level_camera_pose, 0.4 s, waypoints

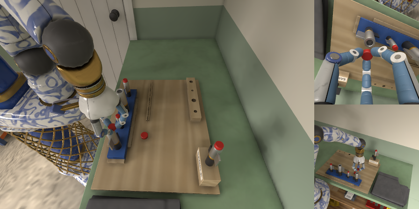R -147 379 244, 1 100 0, 21 0 98, 17, tips 0 -16 146, 15 9 147, -14 8 146. Base. Camera 1402, -3 76 65, 100 4 0
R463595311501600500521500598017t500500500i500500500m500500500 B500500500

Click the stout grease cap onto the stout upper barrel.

R460595312500600500521499598003t500508496i489493494m508496496
